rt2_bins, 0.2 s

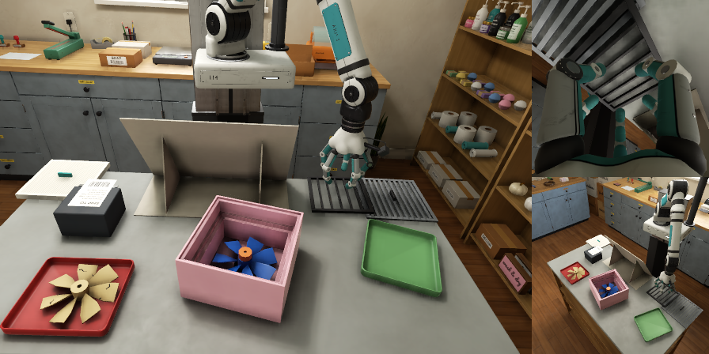R 462 311 78, 0 0 -100, -18 -98 0, 77, tips 0 -46 147, 44 -14 147, 27 38 147, -27 37 147, -44 -14 146. Base. Camera 1216 -32 599, -82 13 -56, 13 99 5

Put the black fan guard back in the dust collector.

0 127 128 110 128 127 130 131 128 128 128 128 128 128 128 128 128 128 128 128 128 128 128 128 128 128
